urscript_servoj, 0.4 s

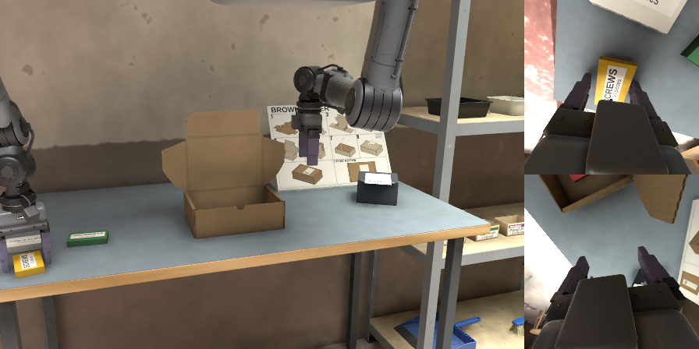R joints -3 -10 11 103 -47 -102 -45, 394 -208 172, 0 0 -100, 98 -18 0, 91. L joints 38 64 -99 77 -30 -9 112, 277 497 15, 0 0 -100, 21 -98 0, 71. Torso joints 648. Base. Camera -779 305 467, 92 -30 -26, -31 -95 0
servoj([-0.0528, -0.1694, 0.1851, 1.8002, -0.8195, -1.7851, -0.7777]) # right
rq_move(8) # right
servoj([0.6570, 1.1223, -1.7319, 1.3417, -0.5197, -0.1521, 1.9525]) # left
rq_move(61) # left
set_torso([0.648])
set_base([0.000, 0.000, 0.0000])

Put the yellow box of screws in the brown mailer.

servoj([0.6522, 1.1264, -1.7312, 1.3490, -0.5097, -0.1587, 1.9519]) # left
rq_move(170) # left
set_base([0.000, 0.000, -0.0001])
